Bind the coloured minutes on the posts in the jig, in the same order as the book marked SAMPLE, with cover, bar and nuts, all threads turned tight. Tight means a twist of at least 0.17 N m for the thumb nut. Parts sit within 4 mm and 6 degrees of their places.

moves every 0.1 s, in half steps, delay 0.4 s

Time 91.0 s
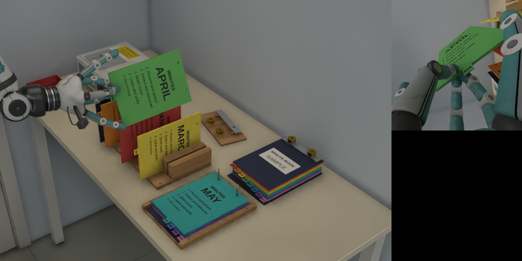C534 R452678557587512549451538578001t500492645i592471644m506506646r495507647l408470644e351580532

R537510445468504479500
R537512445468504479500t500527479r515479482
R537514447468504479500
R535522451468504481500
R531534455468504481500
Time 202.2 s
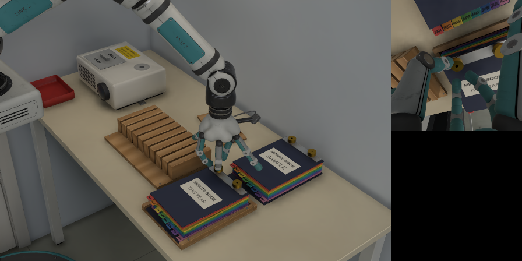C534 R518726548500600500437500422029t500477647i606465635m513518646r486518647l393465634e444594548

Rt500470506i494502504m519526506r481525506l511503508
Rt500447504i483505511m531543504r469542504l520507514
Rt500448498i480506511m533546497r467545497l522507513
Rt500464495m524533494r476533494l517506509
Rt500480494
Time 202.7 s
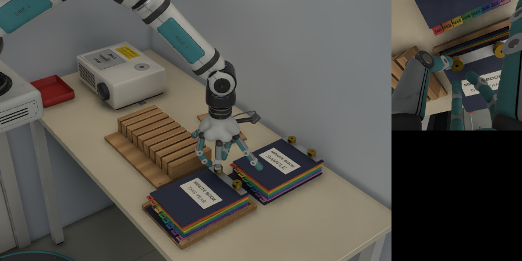C534 R518726548500600500437500422034t500475647i608465633m514520647r485520647l389464631e444594548

Rm505506497
Rr499502499
Rt500500499
R498498500500492500500t500506500i498501500m499499500r501499500l503501500
R500498500500456500500t500509501i495502500m497496500r503496500l506502501
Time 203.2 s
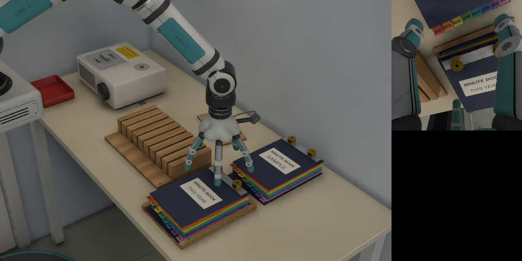C534 R518726548500600500437500422158t500413648i585472647m552571648r448571648l413472646e444594548

R500498498500418500500t500511500i492503500m495494500r505493499l508503500
R498498498500398500500t500510500i491503500m494492500r506492500l509503500
R498498500500394500500t500508500i490503500m494492500r506492500l510503500
R498498500500394500500t500506500i490503500m494491500r506492500l510503500
R498498500500396500500t500504500i490503500m494491500r506491500l511503500
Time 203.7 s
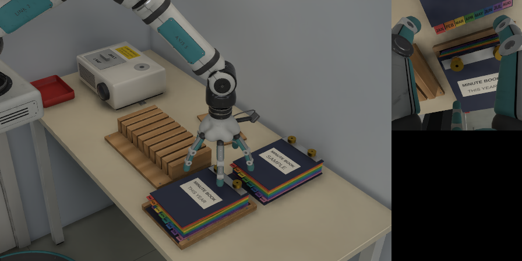C534 R518726548500600500449500414158t500414647i583473647m552571647r448571647l417473647e444594548

R498498500500396500500t500504500i489504500m494491500r506491500l511503500
R498496500500394500500t500506500i489504500m493491500r506491500l511503500
R498496500500394500500t500507500i489504500m493491500r507491500l511504500
R498498500500394500500t500508500i490503500m493491500r507491500l511504500
R498498500500394500500t500508500i489503500m493491500r507491500l511504500
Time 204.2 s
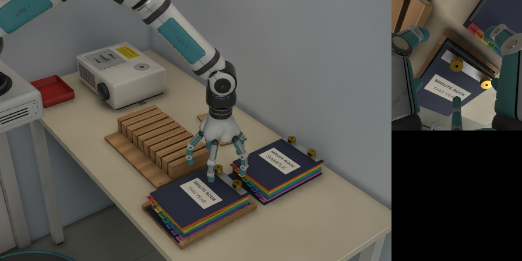C534 R519726548500600500542500409129t500427647i568478647m542558647r458558647l432478647e444594548

R498498500500394500500t500508500i489503500m493491500r507491500l511504500
R498498500500396500500t500509500i489504500m493491500r507491500l511504500
R498498500500396500500t500509500i489504500m493490500r507490500l512504500
R498498500500394500500t500510500i488504500m493490500r507490500l512504500
R498498500500394500500t500510500i488504500m493490500r507490500l512504500
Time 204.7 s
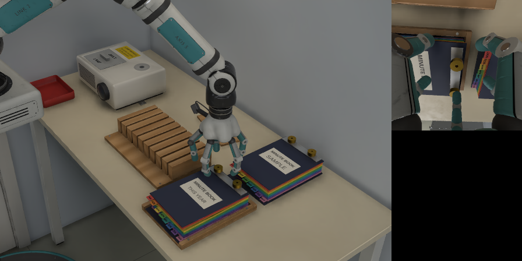C534 R519726548500600500597500475103t500436647i554482647m534546647r466547647l447483647e444594548

R498498500500394500500t500511500i488504500m493490500r507490500l511503500
R498498500500394500500t500511500i489504500m493490500r507490500l511503500
R496498500500394500500t500511500i494502500m496495500r504495500l506502500
R496498500498396500500t500511499i494502499m496495499r504495499l505502499
R498498500498396500500t500511499r502496499
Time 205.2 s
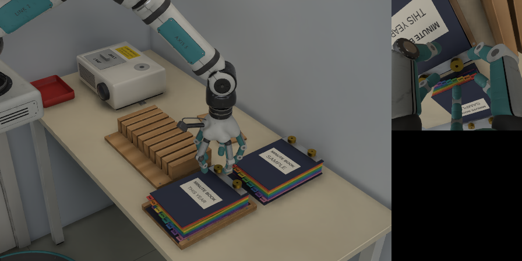C534 R519726548500600500567500574068t500451647i536488647m523531647r477532647l465489647e444594548

R498498500500394500500t500504500r502497499l503501499
R498504500500394500500t500506498i488504495m492489495r508489495l512504495
R498512500500394500500t500500501i499500500m500499500r501499500l501500500
R498518500500394500500t500503501m501501501l498499501
R498518498500402500500t500503501
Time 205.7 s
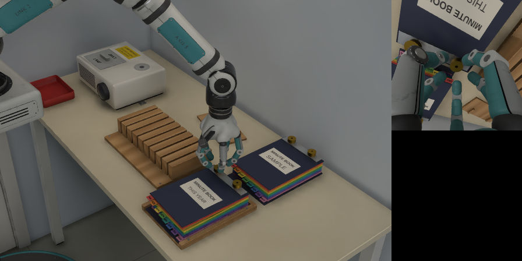C534 R518726548500600500485500599043t500467647i526492647m516522647r484523647l475492647e444594548

R498516498500438500500t500507497i492503496m495493496r505493496l508502496
R498514500t500502500i501500501m501501501r499501501l499500501
R498510500m501502501
R498502500r496505502
Ri503499501
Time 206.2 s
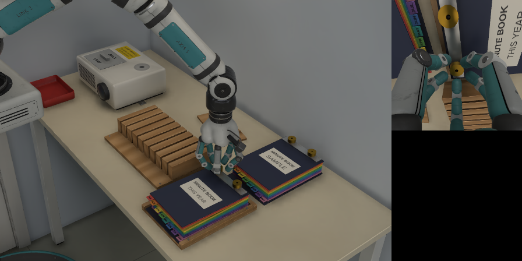C534 R519730548500600500406500534034t500473647i523493646m514519646r486519646l477493646e445596548

Rr499501500
Rt500502500i498501500m499498500r501498500l502501500
Rt500506500i495502500m497496500r503496500l506502500
R496496502m497495500
Rt500505500i495501500m497496500r503496500
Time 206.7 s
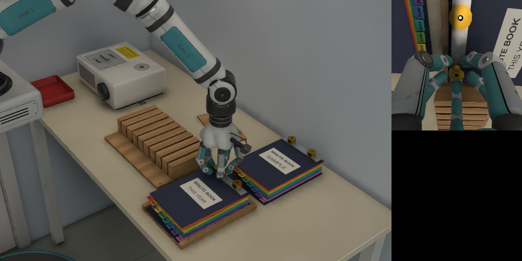C534 R519732548500600500403500525034t500475647i523493647m514520647r485520647l477493647e446598548

R498498500500506500500t500504498i495501497m497496497r503496498l505501497
R498500500500542500500t500502499i498500499m499499499r502498500l501500499
R498500500500582500500i499500500m500499500r501499500
R496498500500602498500m500500501
R496498500500606498500t500504498i495503497m497496498r503495497l505501498
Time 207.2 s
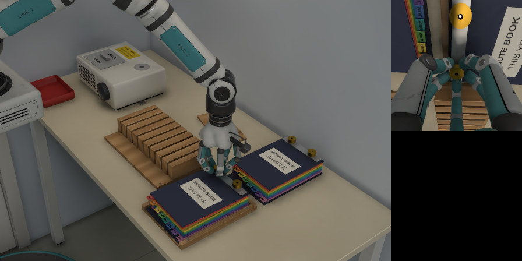C534 R518732548500600499403500525025t500480647i519494647m512516647r488517647l482494647e446597548

R498498500500606500500t500507497i490505494m494492495r505492495l511502495
R498498500500606500500m494493495
R498496500500606500500i492503496m495494496r504494497
R498496500500606500500t500505497i492502496m496495496r504495497l509501496
R498496500500606500500i493502496m496495497
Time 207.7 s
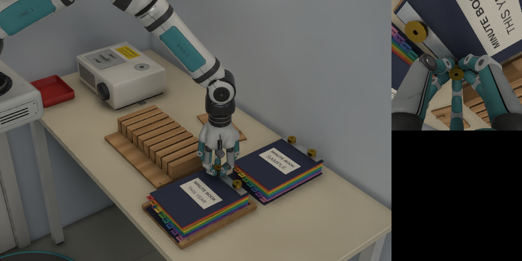C534 R518732548500600500451500587020t500481646i517494646m511514646r490515646l482495646e446597548

R496496500500606498500t500504498i493501497m496496497r503496497l508500496
R496496500500604498500t500505498i492502496m496495497r503495497l510501495
R496496500500604500500t500506497i491502495m495493496r504493496l511501494
R498496500500606500500i490502495r505493496l512501494
R498496500500606500500i491502495l511501495
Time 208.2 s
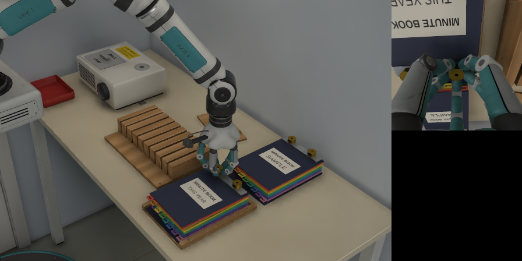C534 R519732548500600500546500589019t500482646i517495646m511514646r490514646l482495646e446598548

R496496500502606500500m495494496r504494496
R496496500502606500500
R496496500500606500500
R496496500500606500500
R498496500500606498500m494494495l512500494
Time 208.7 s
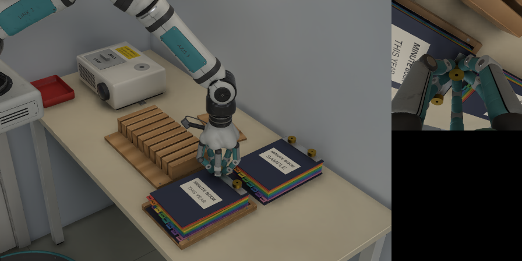C534 R519732548500600499598500521019t500482646i517495646m511514646r490514646l482496646e446598548

R498496500500606498500
R498496502500606500500i489502495
R498496500500606500500t500507497i489503494m493493496r505493496l513501494
R498496500500604500500i488503494l513501493
R498496500500604500500
